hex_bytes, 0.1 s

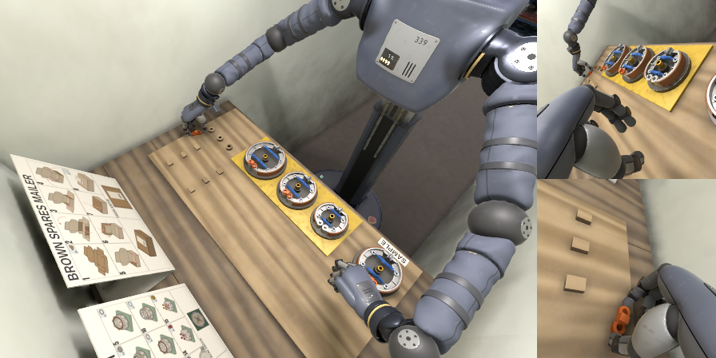R -265 773 733, -1 100 0, -96 -1 -29, 22, tips 15 21 125, 15 73 126, 6 43 74, -10 40 66, -21 39 59. L 203 656 134, -17 97 17, 24 21 -95, 31, tips 15 -24 124, 24 -70 125, 7 -70 126, -10 -40 66, -22 -39 60. Base. Camera 800, 3 83 55, 100 -3 0

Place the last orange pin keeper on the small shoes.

800800800800800800ECE8078147F68067EC7F3800800800800800800800800800800800800800800800ACA800800800800800800800800800800800800800800800800800800
